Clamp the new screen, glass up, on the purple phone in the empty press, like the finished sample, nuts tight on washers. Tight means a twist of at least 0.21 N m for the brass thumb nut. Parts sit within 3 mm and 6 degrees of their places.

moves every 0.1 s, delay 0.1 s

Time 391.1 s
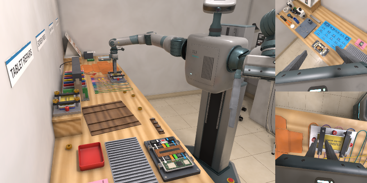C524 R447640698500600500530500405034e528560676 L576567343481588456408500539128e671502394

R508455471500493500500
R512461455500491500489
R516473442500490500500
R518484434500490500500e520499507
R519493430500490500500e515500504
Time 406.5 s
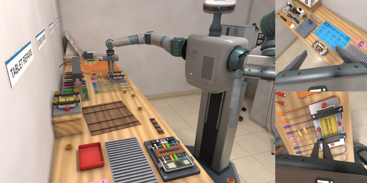C524 R443638668500600500599500490014e527559675 L576567343481588456408500539128e671502394

R501503500
R501505500
R501505500
hold
R501502500
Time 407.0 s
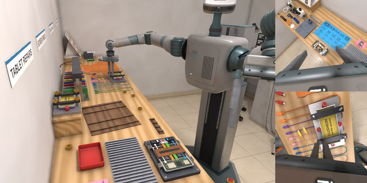C524 R443640668500600500599500490014e526559675 L576567343481588456408500539128e671502394

hold
hold
R501499500
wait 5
R501499500500500500510
R501499500500500500509
hold
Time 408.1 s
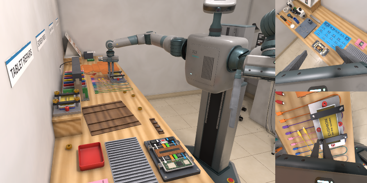C524 R443640668500600500599500490015e526559675 L576567343481588456408500539128e671502394

hold
R501496500
R501489500
R502478498
R504464493
R508458481
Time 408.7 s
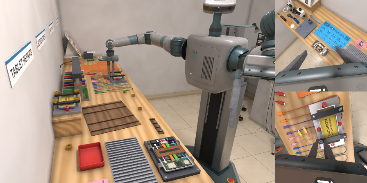C524 R443638668500600500599500490023e527559675 L576567343481588456408500539128e671502394

R513459464
R519468449e507500503
R522480438e506500502
R525489432e500502500
R526496430e497501499
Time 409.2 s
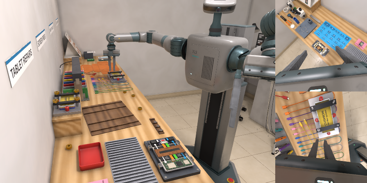C524 R447624654500600500599501490023e530558676 L576567343481588456408500539128e671502394

R526498428e492501497
R526499428e487500495
R526499428e483501494
R526499428e476502490
R526500428
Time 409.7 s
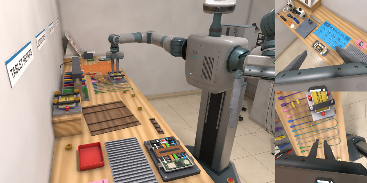C524 R457623626499600501599501490023e527558675 L576567343481588456408500539128e671502394

R526500428
R526500428
R527499428
R527499428
R527499429
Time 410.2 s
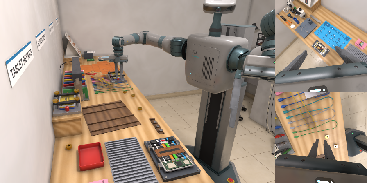C524 R467624598499600501599501490023e514558669 L576567343481588456408500539128e671502394

R526499429
R526500429
R527499429e443503448 Le499499500
R529499430e443502443
R531499431e445501437
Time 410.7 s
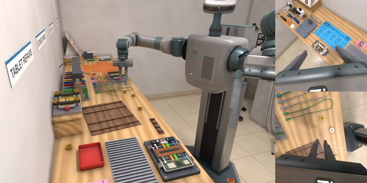C524 R477624573500600501599501490023e493560653 L576567343481588456408500539128e671502394

R535499433e447500432
R537499435e451500427
R541499437e455500422
R542499438e459500417
R544499438e464501413
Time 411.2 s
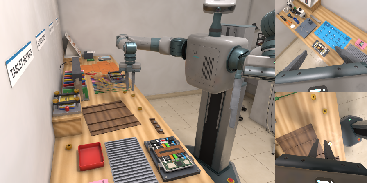C524 R491623543500600501599500490023e472560625 L576567343481588456408500539128e671502394

R544499438e470501407
R544499439e477500404
R544500439e484500404
R544500439e491500404
R543502439499499499500e498501407
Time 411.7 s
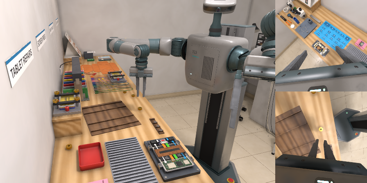C524 R508623519500600501599500490023e461560588 L576567342481588456408500539128e671502394

R542507441e505506411
R539514447
R533523457
R524530468499500500500
R515533480
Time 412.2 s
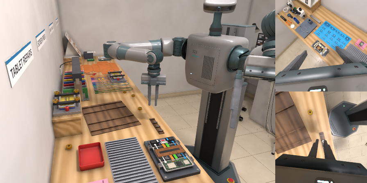C524 R524627496500600501600500491023e463562554 L576567342481588456408500539128e671502394

R508530490
R504524496
R502517500
R501509500
R501504501
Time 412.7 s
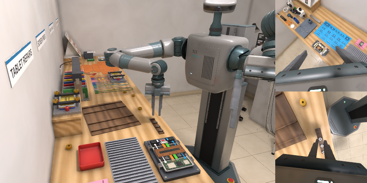C524 R528638491500600500600500490023e465571547 L576567342481588456408500539128e671502394

hold
hold
R500500501
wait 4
R500500502
R499500503
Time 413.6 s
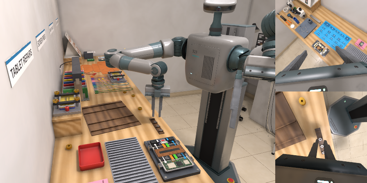C524 R528640491500600500600500491023e465572547 L576567342481588456408500539128e671502394

hold
hold
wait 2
R500503501
R499508501
R498515501
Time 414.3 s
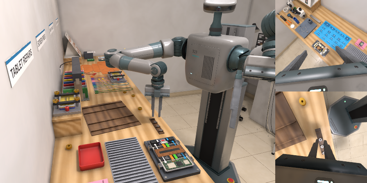C524 R528640491500600500600500491023e465572548 L576567342481588456408500539128e671502394

R498520501
R498520501
R499518502
R499514502
R500510501
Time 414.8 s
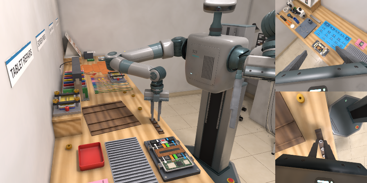C524 R527647491500600500600500490023e465577549 L576567342481588456408500539128e671502394

hold
hold
hold
R500500501500500500485
hold
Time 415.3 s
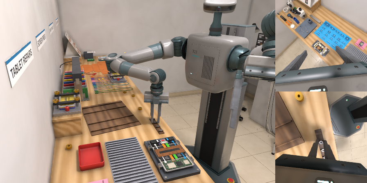C524 R527650491500600500600500490022e466579549 L576567342481588456408500539128e671502394

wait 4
R501493502
R500484502e497486499
R499469504
R496456508
R489448519
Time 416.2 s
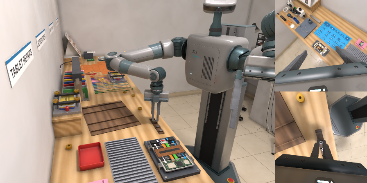C524 R527646492500600500600500491014e465576549 L576567342481588456408500539128e671502394

R481447531
R473455544
R467465553
R463476559e495483585
R461485563e501488593
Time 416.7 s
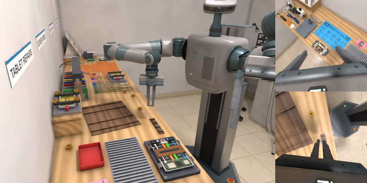C524 R519627503500600500600500491014e461563565 L576567342481588456408500540128e671502394

R460492564e508493596
R460497565e516496596
R459499565
R459499565
R459499566
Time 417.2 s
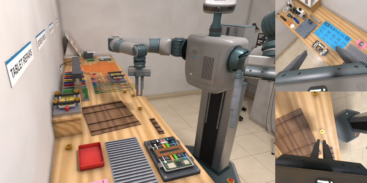C524 R503624527501600500600499491014e464559603 L576567343481588456408500540128e671502394

R460499566
R461500566
R463500567
R466500568
R468499570
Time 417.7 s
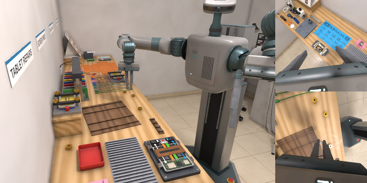C524 R488624550501600500600499491014e480560638 L576567343481588456408500540128e671502394

R472499571
R474499572
R476499573
R477499573e553498539
R478499571e549500534
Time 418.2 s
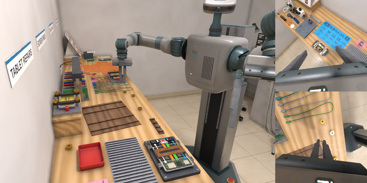C524 R474624580501600500600499490014e502559661 L576567343481588456408500540128e671502394

R479499567
R483499555
R488500541
R493500525
hold
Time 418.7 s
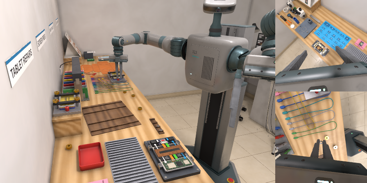C524 R466624603501600500600499491014e518558671 L576567343481588456408500540128e671502394

hold
hold
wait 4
R501499499
hold
hold
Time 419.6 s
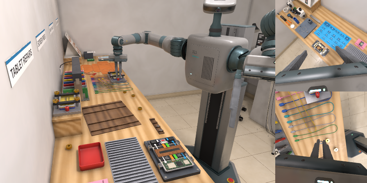C524 R465624608500600500600500490014e520558672 L576567343481588456408500539128e671502394

hold
R499499508
R496499517
R490499534
R485499548e519501509
R481499560e521502509
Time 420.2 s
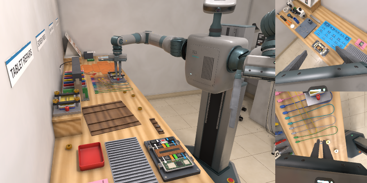C524 R464624612500600500600500491014e522558673 L576567343481588456408500539128e671502394

R479499567e522502509
R478499571e516500506
R477499572e513500505
R477499572e509498503
R477499573e502500501
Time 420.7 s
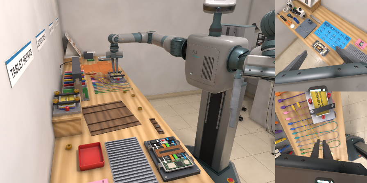C524 R455624637501600499600499491014e530558676 L576567343481588456408500539128e671502394

R477499573e497500499
R477499573e492500497
R477499572e487499495
R477500572e483501494
R478501569
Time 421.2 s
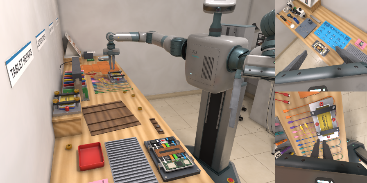C524 R445624665501600499600499490014e529558676 L576567343481588456408500540128e671502394

R479505564
R482512555
R486518545
R490523531
R494525520
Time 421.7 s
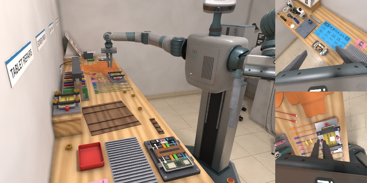C524 R437627689501600499600499490014e519558672 L576567343481588456408500539128e671502394

R497521509
R499516504
R500509501
hold
R501501500
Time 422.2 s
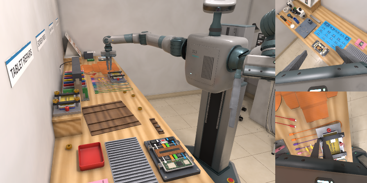C524 R435635694500600500600500491014e516559670 L576567343481588456408500539128e671502394

hold
hold
hold
R501500500
R500502500
R500503501
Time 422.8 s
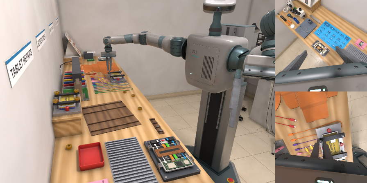C524 R435636694500600500600500490014e516559670 L576567343481588456408500539128e671502394

hold
hold
R501500500
hold
R501500500
R501500500
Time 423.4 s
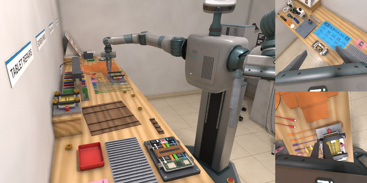C524 R434637694500600500600500491014e515559670 L576567343481588456408500539128e671502394

hold
R502500500
R502500500
hold
R501500499
